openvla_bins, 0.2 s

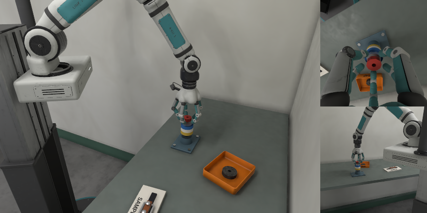R 122 50 1002, 1 89 46, 97 10 -22, 51, tips 0 -33 146, 32 -11 147, 20 27 147, -20 27 147, -32 -10 147. Base. Camera 1501, -1 -89 -47

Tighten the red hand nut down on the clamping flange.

128 128 128 127 56 90 82 128 128 128 128 128 128 128 128 128 128 128 128 128 128 128 128 128 128
